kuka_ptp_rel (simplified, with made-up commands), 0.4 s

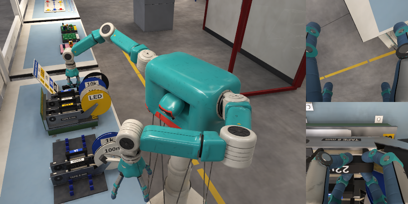R joints 85 106 -124 72 -56 60 34, 281 -731 1021, 1 2 -100, -41 91 1, 22, tips 0 -18 122, 19 0 122, 0 17 122, -17 0 123. L joints 97 56 -81 89 -74 90 -38, 500 222 1171, 0 0 -100, 0 -100 0, 126, tips 0 73 123, 73 0 123, 0 -73 123, -73 0 123. Torso joints 557. Base. Camera 785 644 1848, -54 -62 -57, -77 64 2

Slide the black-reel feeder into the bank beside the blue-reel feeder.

R: PTP_REL {A1 -2.54, A2 -5.54, A3 0.67, A4 -7.41, A5 4.83, A6 1.13, A7 -2.91}
R: GRIP(7.0)
R: SET_index({index_x 0.0, index_y -1.0, index_z -0.1})
L: PTP_REL {A1 -0.01, A2 -0.06, A3 -0.01, A4 -0.13, A5 0.00, A6 0.01, A7 -0.07}
